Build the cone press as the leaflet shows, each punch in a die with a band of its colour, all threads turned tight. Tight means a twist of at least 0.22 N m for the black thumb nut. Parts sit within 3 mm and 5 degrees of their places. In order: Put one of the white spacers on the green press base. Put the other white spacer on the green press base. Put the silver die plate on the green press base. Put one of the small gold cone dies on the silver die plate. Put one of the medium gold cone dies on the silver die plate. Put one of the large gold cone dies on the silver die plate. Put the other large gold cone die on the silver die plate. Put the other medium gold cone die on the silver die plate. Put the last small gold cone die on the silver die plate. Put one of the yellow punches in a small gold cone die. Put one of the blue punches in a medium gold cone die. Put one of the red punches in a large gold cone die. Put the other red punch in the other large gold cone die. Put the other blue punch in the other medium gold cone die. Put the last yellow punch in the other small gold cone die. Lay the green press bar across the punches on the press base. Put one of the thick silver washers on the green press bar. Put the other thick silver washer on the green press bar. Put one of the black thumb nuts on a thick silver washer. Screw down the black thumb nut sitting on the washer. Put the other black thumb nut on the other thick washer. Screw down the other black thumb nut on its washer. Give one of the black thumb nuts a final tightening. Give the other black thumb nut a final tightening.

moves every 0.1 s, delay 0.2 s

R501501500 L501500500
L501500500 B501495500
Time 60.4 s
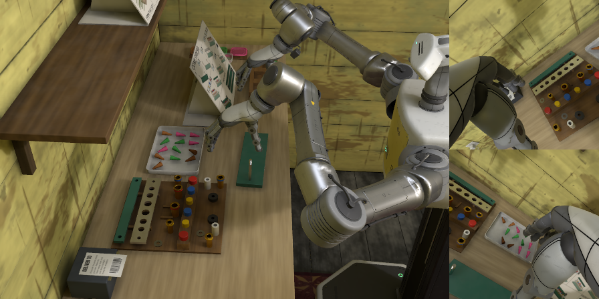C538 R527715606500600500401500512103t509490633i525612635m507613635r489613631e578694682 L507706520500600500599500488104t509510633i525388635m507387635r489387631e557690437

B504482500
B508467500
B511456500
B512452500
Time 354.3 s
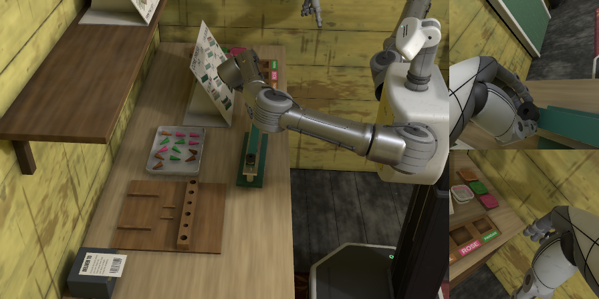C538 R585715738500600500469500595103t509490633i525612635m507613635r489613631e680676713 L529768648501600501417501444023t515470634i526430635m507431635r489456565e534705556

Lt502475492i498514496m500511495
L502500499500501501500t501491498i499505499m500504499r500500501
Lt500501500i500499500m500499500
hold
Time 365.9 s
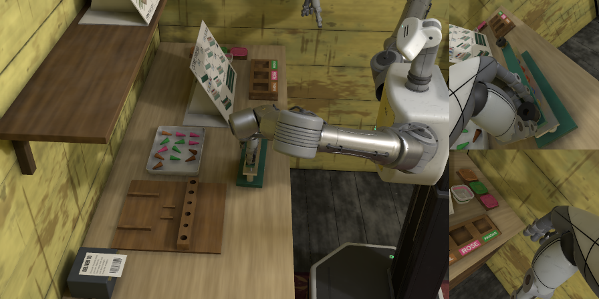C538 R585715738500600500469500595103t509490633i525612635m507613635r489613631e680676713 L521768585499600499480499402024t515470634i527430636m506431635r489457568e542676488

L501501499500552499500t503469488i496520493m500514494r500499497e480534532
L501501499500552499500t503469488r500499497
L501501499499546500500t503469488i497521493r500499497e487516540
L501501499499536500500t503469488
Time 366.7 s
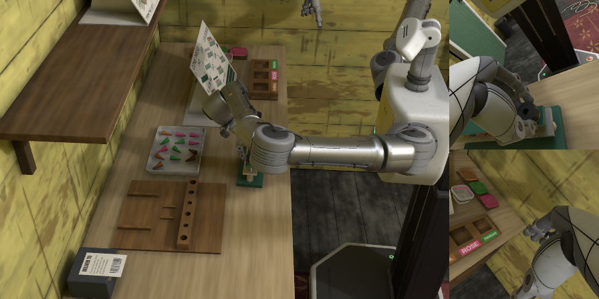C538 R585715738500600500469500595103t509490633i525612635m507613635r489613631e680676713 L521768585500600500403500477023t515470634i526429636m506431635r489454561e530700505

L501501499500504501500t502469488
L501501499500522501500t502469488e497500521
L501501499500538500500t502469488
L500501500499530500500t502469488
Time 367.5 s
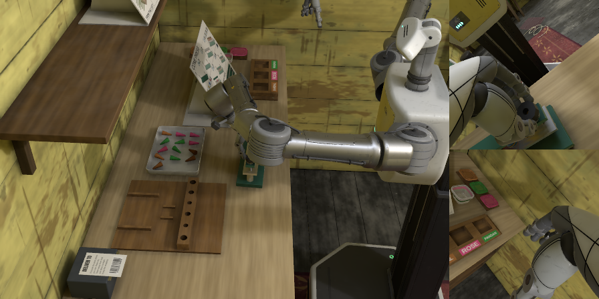C538 R585715738500600500469500595103t509490633i525612635m507613635r489613631e680676713 L521768585500600500401500515023t515469634i526429636m506431635r489454560e529702515

L501501499500522500500t501469488e500498517
L501501500501538500500t501469488e501493526
L501501500500529500500t501469489
L501500500500512501500t501470489
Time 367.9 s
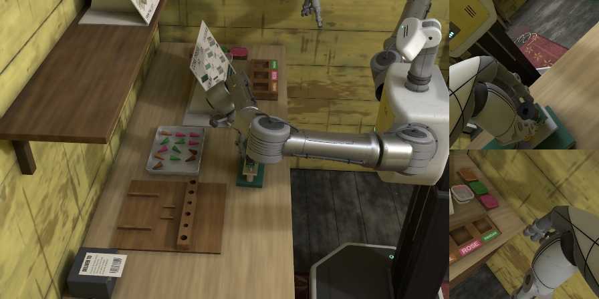C538 R585715738500600500469500595103t509490633i525612635m507613635r489613631e680676713 L521768585500600500409500542023t515469634i527429636m506431635r489454560e529701521

Lt501470488
L501501499t501470488
L501501499500504500500t501470489e501494506
L502501500500522500500t501470489e505477519
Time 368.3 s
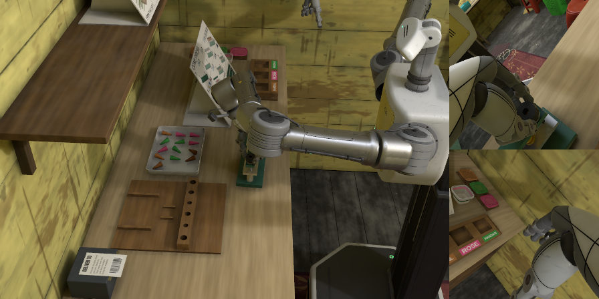C538 R585715738500600500469500595103t509490633i525612635m507613635r489613631e680676713 L521768585500600500414500551023t515469634i526429636m506431635r489454560e529700522

L502501500500538500500t500470489e507473525
L502500500500530500500t500470489
Lt500470489
Lt500470489
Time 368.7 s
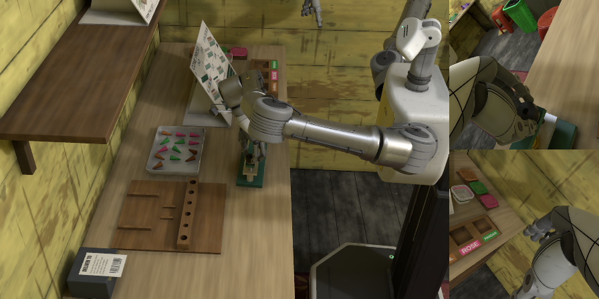C538 R585715738500600500469500595103t509490633i525612635m507613635r489613631e680676713 L521768585500600500437500578023t515469634i527429636m505431635r489454560e531693529

Lt500470489
L502501499500505501500t500470489
L502501499500523501500t500470489e505485509
L502501499500539500500t500470489i496521492m501513495e506482511
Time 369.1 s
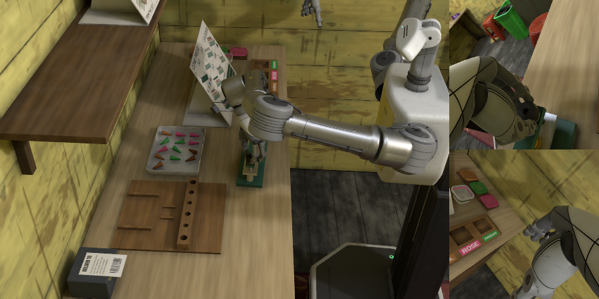C538 R585715738500600500469500595103t509490633i525612635m507613635r489613631e680676713 L521768585500600500439500579023t515469634i526429636m505431635r489454560e531693529

L502501499500531500500t500470489
Lt499470489
L502501499t499470489i497522492
Lt499470489
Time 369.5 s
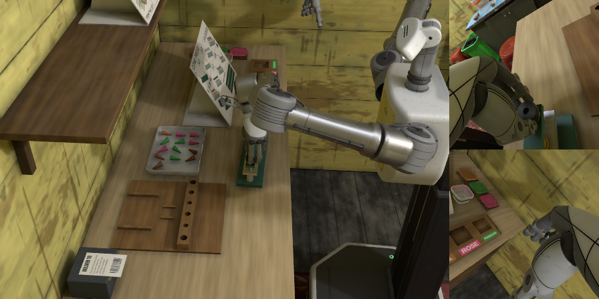C538 R585715738500600500469500595103t509490633i525612635m507613635r489613631e680676713 L521768585500600500472500596024t515470634i526429636m506431635r489454560e532688532

Lt499477492i498517494m500510496
L502500499t499492498i499506499m500503499
Lt500501500i499500500m500499500
L502499499i499499500
L501497499i499499500m500499500
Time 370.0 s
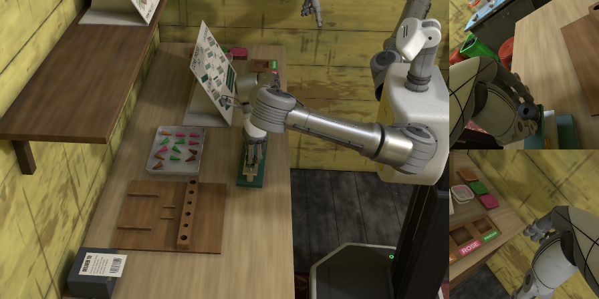C538 R585715738500600500469500595103t509490633i525612635m507613635r489613631e680676713 L521768585500600500473500596025t515470634i527429636m505431635r489454560e532688532

L501490499500501500500t500500499m500499500
L501480499t500502500i499498500m500497500
L501467499t499506500i499494499m501493500r500501503e507478499
L501458499t499508500i500491499m501490500r500501506e511469499
